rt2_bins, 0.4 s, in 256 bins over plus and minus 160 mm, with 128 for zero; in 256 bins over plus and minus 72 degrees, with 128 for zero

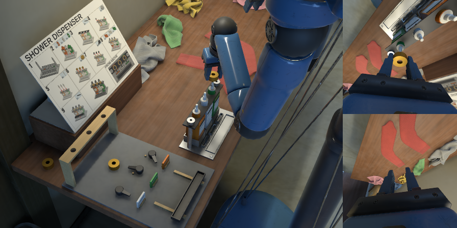R 347 -436 1121, 33 -27 -90, 64 77 0, 32. L 357 -117 1013, 14 -15 -98, 75 66 0, 37. Base. Camera -10 925 1910, 32 -63 -71, -89 -46 1

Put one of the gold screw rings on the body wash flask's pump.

0 128 128 128 128 128 128 169 128 128 127 128 128 128 181 128 128 128
